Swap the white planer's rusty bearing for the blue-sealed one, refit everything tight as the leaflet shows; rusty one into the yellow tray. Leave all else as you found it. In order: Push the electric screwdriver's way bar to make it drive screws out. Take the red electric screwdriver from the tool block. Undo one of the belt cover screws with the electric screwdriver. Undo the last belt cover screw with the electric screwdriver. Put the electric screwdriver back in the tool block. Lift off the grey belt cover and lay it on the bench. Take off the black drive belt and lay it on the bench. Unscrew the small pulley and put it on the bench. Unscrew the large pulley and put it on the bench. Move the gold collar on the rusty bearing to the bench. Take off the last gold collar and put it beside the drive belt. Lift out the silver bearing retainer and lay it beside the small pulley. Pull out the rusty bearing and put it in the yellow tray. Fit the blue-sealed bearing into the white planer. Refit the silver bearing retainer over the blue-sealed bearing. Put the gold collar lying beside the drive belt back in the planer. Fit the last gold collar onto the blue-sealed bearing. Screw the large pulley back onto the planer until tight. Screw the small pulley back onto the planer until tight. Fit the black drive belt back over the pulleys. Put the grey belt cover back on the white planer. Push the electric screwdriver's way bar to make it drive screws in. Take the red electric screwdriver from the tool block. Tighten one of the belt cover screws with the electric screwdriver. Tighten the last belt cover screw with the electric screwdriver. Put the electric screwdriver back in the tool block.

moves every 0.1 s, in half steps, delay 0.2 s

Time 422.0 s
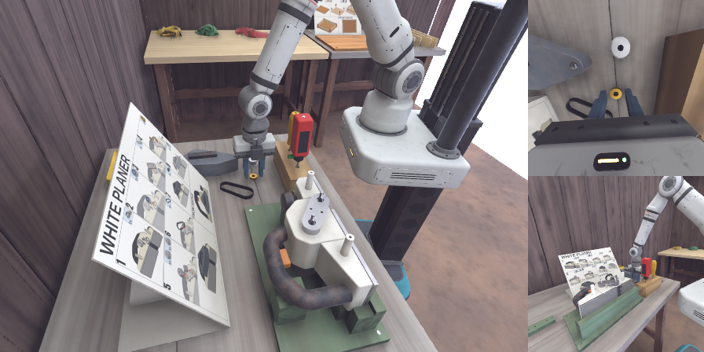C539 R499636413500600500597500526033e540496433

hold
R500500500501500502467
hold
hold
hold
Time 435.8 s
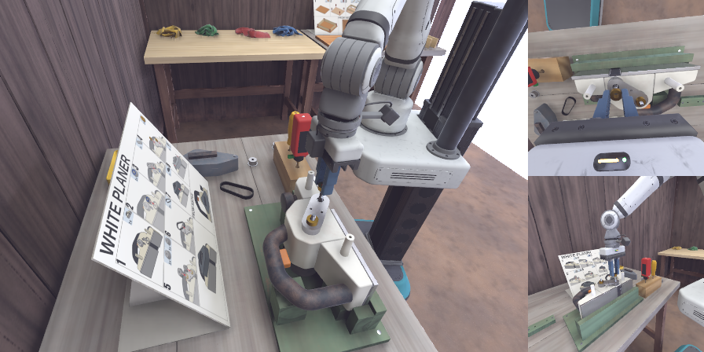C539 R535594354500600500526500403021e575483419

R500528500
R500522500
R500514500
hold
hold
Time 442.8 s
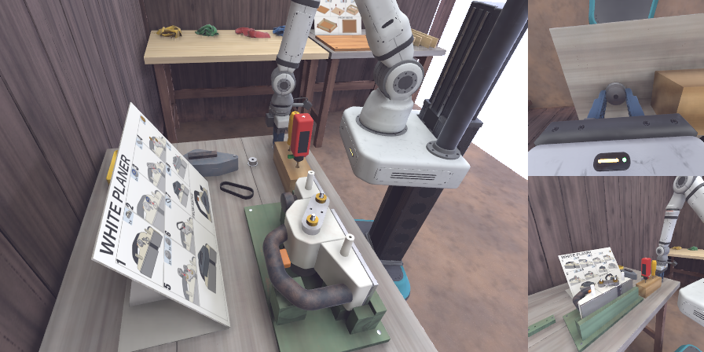C539 R518637458500600500527500404033e545488459

R496402490500438500500
R485392473500426500500
R478396453500420500500
R466410434500422500500
R460422421499424498500
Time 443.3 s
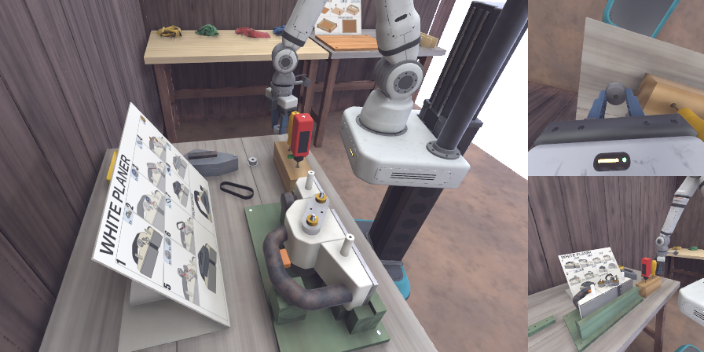C539 R516615454500600500568501426033e567477458

R455432415499426498500
R454434410499426498500
R454436410498428501500
R454436410498428501500
R454436410498428501500
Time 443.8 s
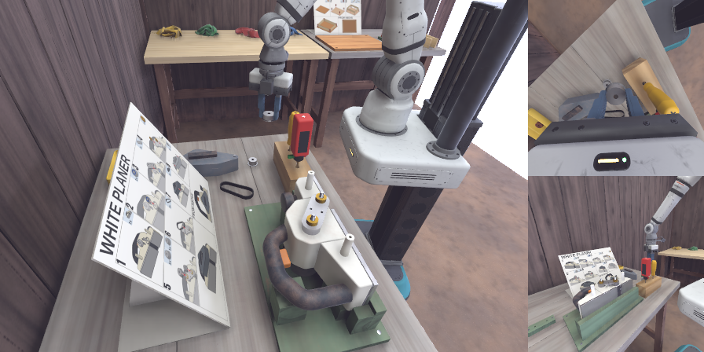C539 R506597434500600501599500483033e572475452

R457438408500426500500
R468444403499424498500
R484452397499420498500
R507466393498420501500
R527478388498420501500
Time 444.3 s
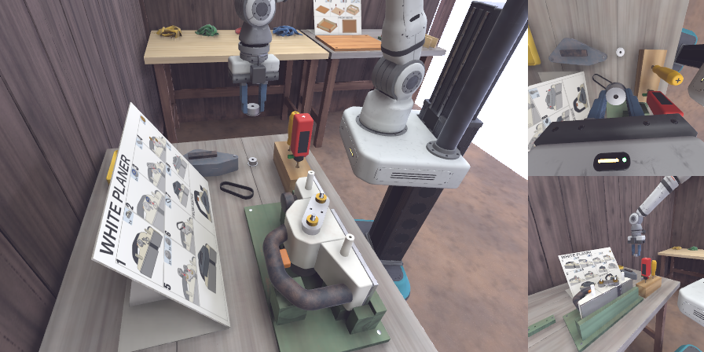C539 R496582411500600501589499546033e569477445

R544490390500424500500
R551496391499426498500
R555500393499428498500
R557500395497428500500
R557500395497428500500
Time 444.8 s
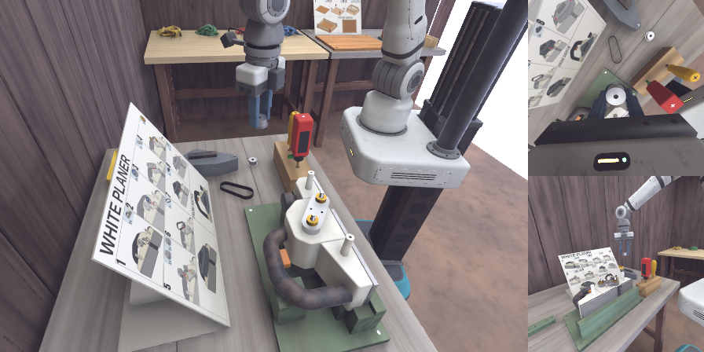C539 R505578384500600501541499591033e571479435

R554502394499428498500
R554500394500428500500
R555502393500428500500
R555506396497426500500
R550516403499424498500
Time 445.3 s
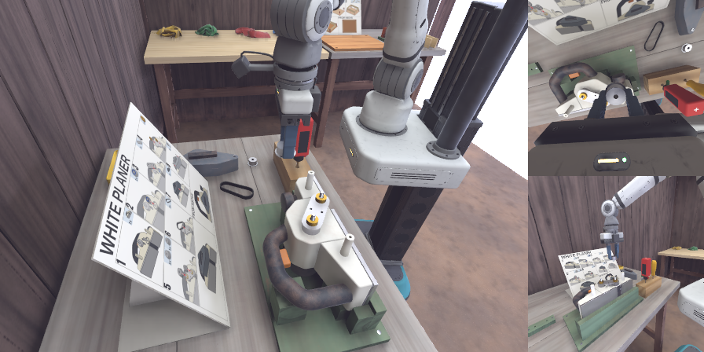C539 R520578355500600501473499596033e572483423

R539532426499430498500
R526542451500440500500
R511540477497464500500
R503528492497484500500
R500516500
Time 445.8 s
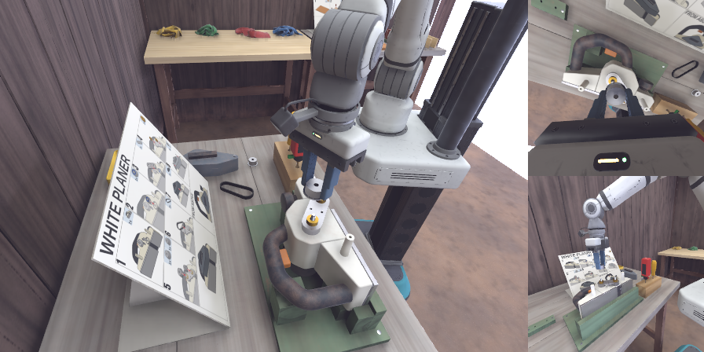C539 R529585338500600501428499570033e572489411

hold
hold
hold
hold
hold
hold
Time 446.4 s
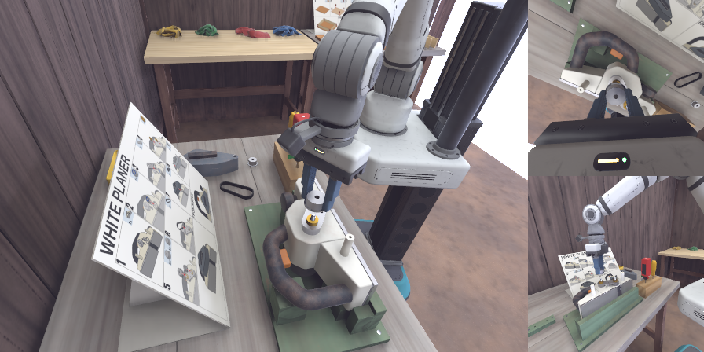C539 R529587338500600500426500568033e572489411

R500516503
R501532504
R501540504
R501534502
R501528502
R500522500
hold
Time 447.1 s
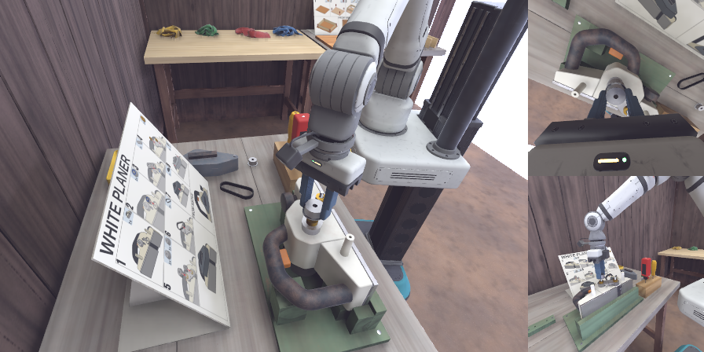C539 R529595339500600500426500568033e570491409

R498504501
hold
hold
R498504501501544502500
R498504501503588500500
R498504501502614499500
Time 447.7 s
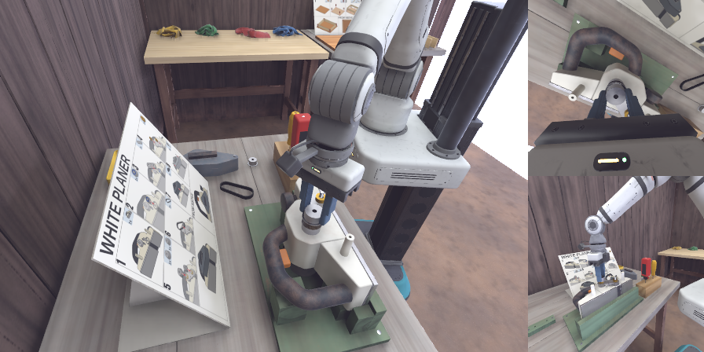C539 R529597338500600500427500569033e570491408

R498504501500616500500
R497504503500616500500
R497504503502616499500
R498502504502616499500
R498502504502616499500
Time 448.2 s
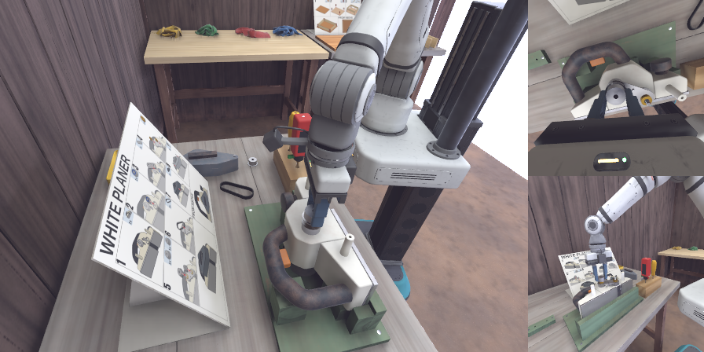C539 R530597338500600500514500599033e570491408

R498502504503616500500
R500502506503616500500
R500502506502616499500
R500502506502616499500
R500502506502616499500
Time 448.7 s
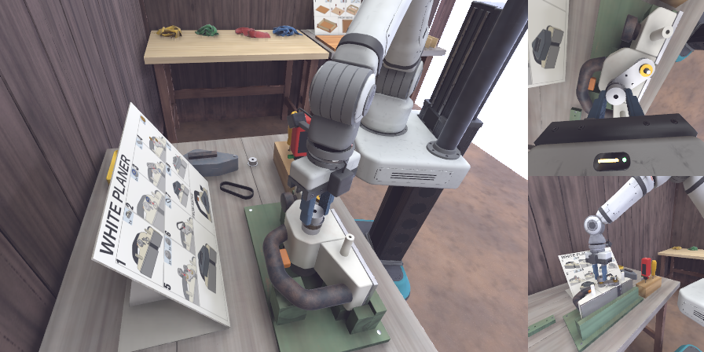C539 R529597338500600499590501543033e570491408

R501502507502616499500
R501502507502616499500
R501502504502616499500
R501502504502616499500
R501502504502616499500
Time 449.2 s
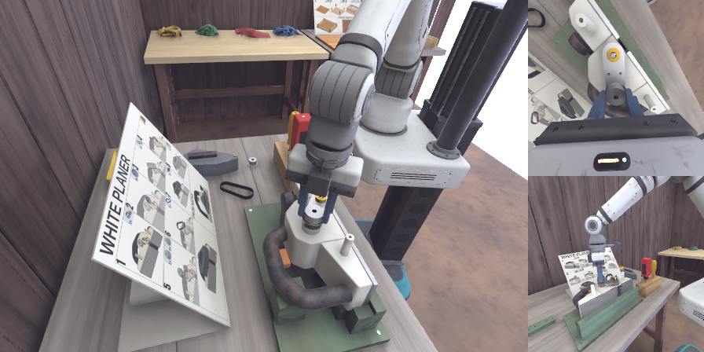C539 R529597338499600499586500449033e570491408

R501502504502616499500
R503502503500616497500
R503502503500616497500
R503502503500616497500
R503502503500616497500
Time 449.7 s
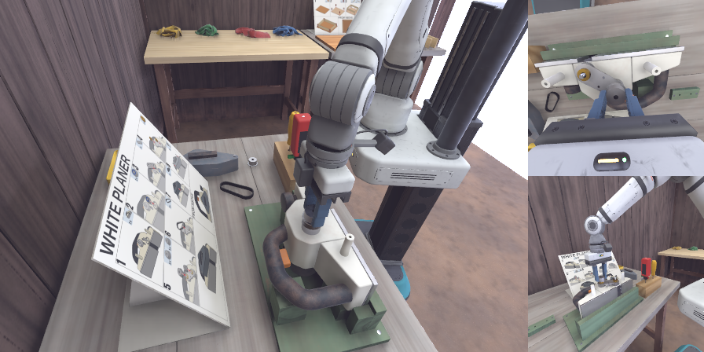C539 R529597338499600500504500400033e570491408

R503502503502616499500
R503502503500616500500
R503502503500616500500
R501502502500616500500
R501502502500610500510
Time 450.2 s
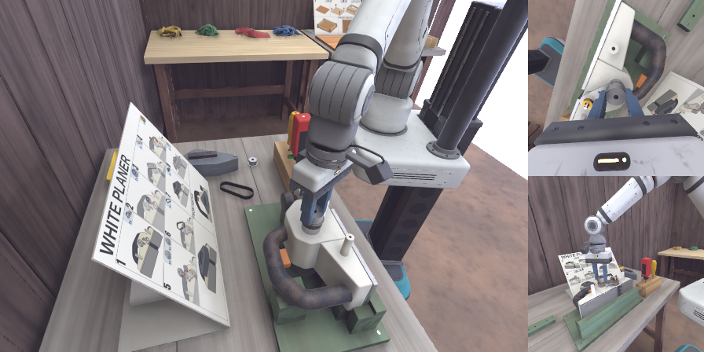C539 R529597338500600500419500441033e570491408

R501502502500574500508
hold
hold
R500498500500492500500
R500498500500456500500
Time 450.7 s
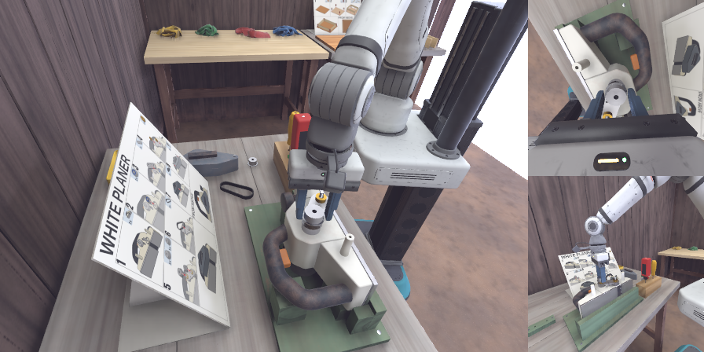C539 R529597339500600500400500499041e570491408

R500498500500416500500
R500498500500392500500
R500500500500388500500
R500500500500386500500
R500500500500386500500
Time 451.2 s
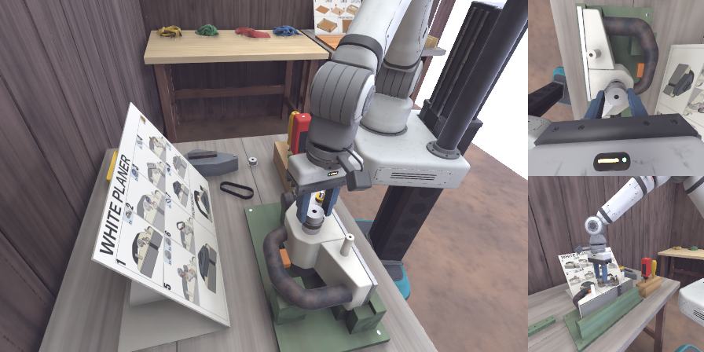C539 R529597339500600500416500446041e570491408

R500500500500386500500
R500500500500386500500
R500500500500386500500
R500500500500386500500
R500500500500386500500
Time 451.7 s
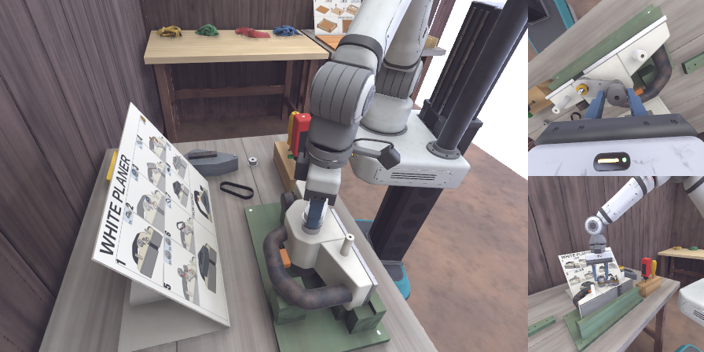C539 R529597339499600500499500400041e570491408

R500500500500386500500
R500498500500386500500
R501498502500386500500
R501500502500386500500
R500500500500386500500
